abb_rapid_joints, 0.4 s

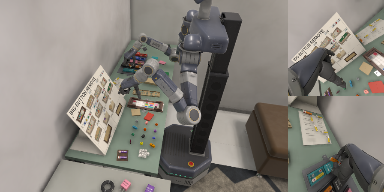R joints 48 31 -54 99 40 -80 -21, 518 -191 65, 1 1 -100, 81 59 1, 2, tips 18 34 106, 19 58 108, 7 45 64, -10 42 57, -22 42 52. L joints 93 51 -61 126 63 -94 5, 388 327 204, 1 0 -100, -99 10 -1, 72, tips 15 12 123, 15 -106 124, 6 -44 74, -10 -40 66, -22 -39 60. Torso joints 576. Base. Camera 164 1177 915, 13 -76 -63, -98 -19 3
T_ROB_R: MoveAbsJ [48.3,30.8,-53.8,99.0,40.1,-79.7,-20.9], vmax, fine, tool0;
T_ROB_R: g_MoveTo 2.3;
T_ROB_R: Set_thumb [17.5,34.0,106.1];
T_ROB_R: Set_index [18.7,58.0,107.9];
T_ROB_R: Set_middle [6.5,44.7,64.2];
T_ROB_R: Set_ring [-9.9,41.7,57.4];
T_ROB_R: Set_little [-21.6,41.5,51.9];
T_ROB_L: MoveAbsJ [93.5,50.6,-61.0,125.7,62.7,-94.1,5.0], vmax, fine, tool0;
T_ROB_L: g_MoveTo 72.1;
T_ROB_L: Set_thumb [15.0,12.4,122.9];
T_ROB_L: Set_index [15.5,-105.6,123.7];
T_ROB_L: Set_middle [6.0,-43.9,74.4];
T_ROB_L: Set_ring [-10.3,-39.9,65.7];
T_ROB_L: Set_little [-21.8,-38.7,59.5];
Set_torso [576.4];
Set_base [0.0,0.0,0.0];

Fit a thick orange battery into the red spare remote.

T_ROB_R: MoveAbsJ [58.3,37.4,-49.9,89.5,59.8,-88.3,-49.9], vmax, fine, tool0;
T_ROB_R: g_MoveTo 0.0;
T_ROB_R: Set_thumb [17.8,37.7,104.2];
T_ROB_R: Set_index [19.3,54.0,105.8];
T_ROB_R: Set_middle [6.6,44.8,64.2];
T_ROB_R: Set_ring [-10.4,41.1,58.1];
T_ROB_R: Set_little [-20.7,40.7,52.4];
T_ROB_L: MoveAbsJ [93.5,50.6,-61.0,125.6,62.7,-94.0,4.8], vmax, fine, tool0;
T_ROB_L: Set_thumb [15.1,12.4,123.2];
T_ROB_L: Set_index [15.2,-106.1,123.4];
T_ROB_L: Set_middle [6.0,-43.9,74.3];
T_ROB_L: Set_ring [-10.4,-40.0,65.7];
T_ROB_L: Set_little [-21.5,-38.6,59.3];
